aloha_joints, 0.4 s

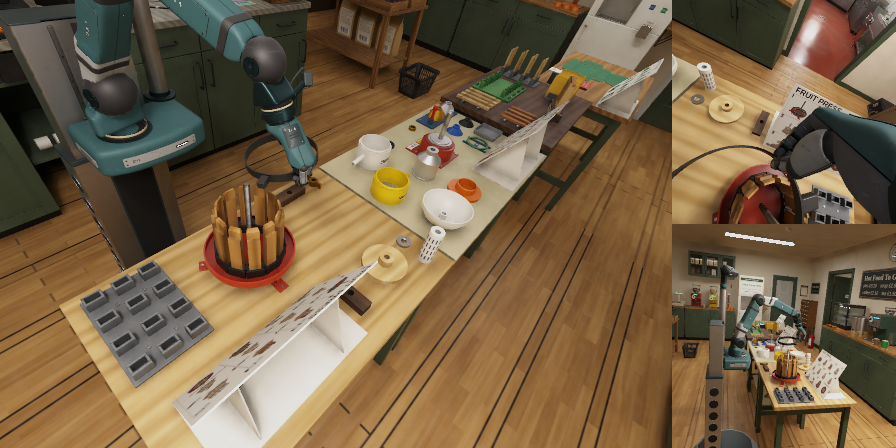R joints -12 17 95 47 30, 582 142 1122, -26 26 -93, 92 -22 -32, 0, tips 15 39 124, 19 53 124, 5 55 125. Torso joints 649. Base. Camera 989 -294 1585, -38 59 -71, 75 65 13
[-0.210, 0.291, 1.661, 0.823, 0.532, 0.00, 0.015, 0.039, 0.124, 0.019, 0.053, 0.124, 0.005, 0.055, 0.125, 0.649, 0.000, 0.000, 0.000]

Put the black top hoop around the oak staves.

[0.026, 0.189, 1.984, 0.595, 0.754, 0.00, 0.021, 0.068, 0.110, 0.019, 0.039, 0.118, 0.005, 0.045, 0.120, 0.649, 0.000, 0.000, 0.000]
